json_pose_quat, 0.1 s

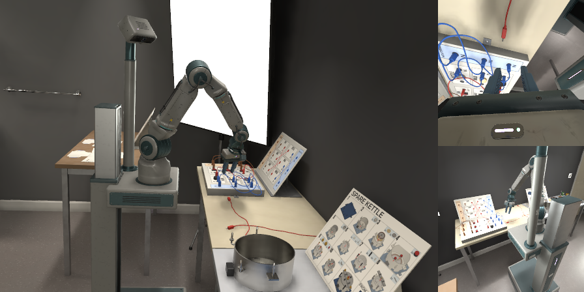R 411 104 155, -15 34 -93, -92 -40 0, 37. Base. Camera 170 -1601 683, 11 97 -23, 99 -9 7
{"arm": {"position": [0.411, 0.104, 0.155], "rotation": [0.105, -0.821, 0.539, 0.157], "gripper": 0.037}, "base": [0.000, 0.000, 0.000]}

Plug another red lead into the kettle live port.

{"arm": {"position": [0.420, 0.035, 0.146], "rotation": [0.038, -0.796, 0.602, 0.053]}}
